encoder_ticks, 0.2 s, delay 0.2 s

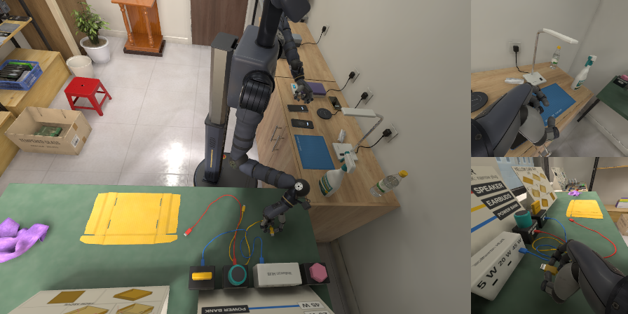R joints -3 9 27 110 -47 -111 133, 280 -566 58, 18 -62 -76, -96 -28 1, 4, tips 18 32 107, 18 59 108, 6 45 62, -10 44 55, -22 42 50. L joints 58 94 -99 139 -138 4 -101, 327 180 160, -9 -76 -64, -99 11 0, 13, tips 18 -27 106, 17 -67 108, 6 -44 74, -10 -40 66, -21 -39 60. Torso joints 776. Base. Camera 86 -864 917, -3 59 -81, 96 23 13
2012,2152,2351,3305,1517,789,3556,4,18,32,107,18,59,108,6,45,62,-10,44,55,-22,42,50,2710,3118,916,3633,479,2090,904,13,18,-27,106,17,-67,108,6,-44,74,-10,-40,66,-21,-39,60,776,0,0,2048

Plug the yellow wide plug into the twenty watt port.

2032,2180,2373,3265,1561,787,3536,0,18,41,102,20,48,102,6,44,63,-11,44,55,-21,41,51,2717,3116,911,3634,472,2093,912,13,17,-27,106,17,-67,107,6,-44,75,-10,-41,65,-21,-39,59,776,0,0,2048
